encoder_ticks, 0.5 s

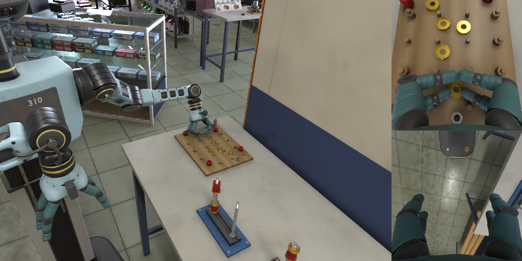R joints 99 19 -83 99 100 -98 -10, 412 -9 292, 0 0 -100, 0 100 0, 112, tips 19 -66 131, 19 66 131, -19 66 131, -19 -66 131. L joints -38 33 75 65 77 -86 -1, 116 680 20, 51 -12 -85, -24 -97 0, 0, tips 19 9 105, 19 -6 103, -19 -17 109, -19 17 109. Torso joints 788. Base. Camera 883 -94 802, -60 57 -57, 67 74 3
3180,2268,1101,3169,3191,928,1940,112,19,-66,131,19,66,131,-19,66,131,-19,-66,131,1611,2426,2899,2783,2928,1065,2041,0,19,9,105,19,-6,103,-19,-17,109,-19,17,109,788,0,0,2048

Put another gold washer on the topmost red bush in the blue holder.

3180,2272,1102,3172,3191,928,1939,112,19,-66,131,19,66,131,-19,66,131,-19,-66,131,1590,2386,2920,2932,2926,1039,2159,0,19,9,104,19,-6,103,-19,-4,101,-19,5,101,788,0,0,2048
